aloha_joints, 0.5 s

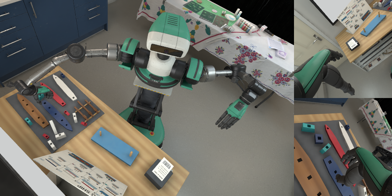R joints 111 65 -132 44 -71 102 -29, 390 -638 93, 16 11 -98, -99 2 -16, 42, tips 15 18 124, 21 75 126, 4 75 125, -12 75 122, -28 77 109. L joints 92 118 -50 120 124 -84 -18, 297 411 364, 0 0 -100, -87 49 1, 96, tips 15 12 123, 21 -106 124, 4 -106 125, -13 -107 122, -28 -104 102. Torso joints 243. Base. Camera 894 -8 1146, -59 -1 -81, -25 95 17
[1.611, 2.057, -0.872, 2.091, 2.167, -1.473, -0.321, 1.00, 0.015, 0.012, 0.123, 0.021, -0.106, 0.124, 0.004, -0.106, 0.125, -0.013, -0.107, 0.122, -0.028, -0.104, 0.102, 1.938, 1.137, -2.300, 0.760, -1.246, 1.785, -0.500, 0.43, 0.015, 0.018, 0.124, 0.021, 0.075, 0.126, 0.004, 0.075, 0.125, -0.012, 0.075, 0.122, -0.028, 0.077, 0.109, 0.243, 0.000, 0.000, 0.000]

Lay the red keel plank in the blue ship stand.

[1.610, 2.056, -0.873, 2.090, 2.166, -1.472, -0.321, 1.00, 0.015, 0.012, 0.123, 0.021, -0.106, 0.124, 0.004, -0.106, 0.125, -0.013, -0.107, 0.122, -0.028, -0.104, 0.102, 1.852, 1.247, -2.368, 0.714, -1.219, 1.815, -0.199, 0.43, 0.015, 0.019, 0.124, 0.021, 0.075, 0.126, 0.004, 0.076, 0.125, -0.012, 0.075, 0.122, -0.028, 0.077, 0.109, 0.244, 0.000, 0.000, 0.000]
